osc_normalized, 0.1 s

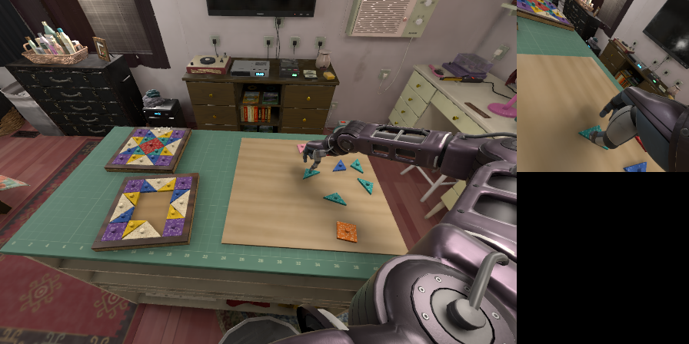R 459 -410 931, 1 12 -99, 99 -11 0, 17, tips 13 19 105, 13 60 105, 6 36 62, -8 34 56, -18 33 50. Base. Head -28 48. Camera 114 -35 1417, 60 -31 -74, -47 -88 0

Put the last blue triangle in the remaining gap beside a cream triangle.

[-0.020, -0.149, -0.003, -0.033, 0.004, 0.001, 0.59, 0.000, 0.000, 0.000, 0.000, 0.000, 0.000, 0.000, 0.000, 0.000, 0.000, 0.000, 0.000, 0.000, 0.000, 0.000, 0.000, 0.000, 0.000, 0.000, 0.000]
